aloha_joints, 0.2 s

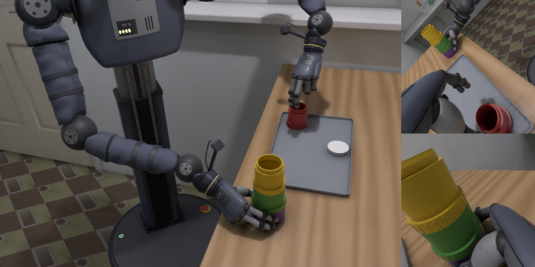R joints 25 1 -60 68 -16 -21 112, 537 177 22, 14 84 -53, 99 -16 1, 74, tips 15 1 125, 24 90 126, 6 91 125, -10 43 56, -22 42 51. L joints 71 117 -113 118 128 -34 -85, 238 442 120, 1 0 -100, -65 76 -1, 84, tips 15 2 125, 23 -96 126, 6 -96 126, -10 -40 66, -21 -39 59. Torso joints 814. Base. Camera 1180 -167 792, -78 23 -59, 34 94 -8
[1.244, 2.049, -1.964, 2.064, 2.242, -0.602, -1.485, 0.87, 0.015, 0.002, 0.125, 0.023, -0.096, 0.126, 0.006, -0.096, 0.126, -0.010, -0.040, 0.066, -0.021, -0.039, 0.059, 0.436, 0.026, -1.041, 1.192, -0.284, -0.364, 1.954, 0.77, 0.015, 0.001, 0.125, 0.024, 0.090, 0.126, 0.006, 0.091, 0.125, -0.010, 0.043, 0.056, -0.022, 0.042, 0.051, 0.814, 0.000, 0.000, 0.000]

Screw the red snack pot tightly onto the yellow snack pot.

[1.249, 2.061, -1.978, 2.047, 2.252, -0.616, -1.509, 0.87, 0.015, 0.003, 0.125, 0.023, -0.096, 0.126, 0.006, -0.096, 0.126, -0.010, -0.040, 0.066, -0.021, -0.039, 0.059, 0.437, 0.025, -1.040, 1.189, -0.285, -0.362, 1.955, 0.62, 0.016, 0.031, 0.124, 0.022, 0.075, 0.126, 0.006, 0.076, 0.124, -0.010, 0.043, 0.056, -0.021, 0.041, 0.052, 0.813, 0.000, 0.000, 0.000]
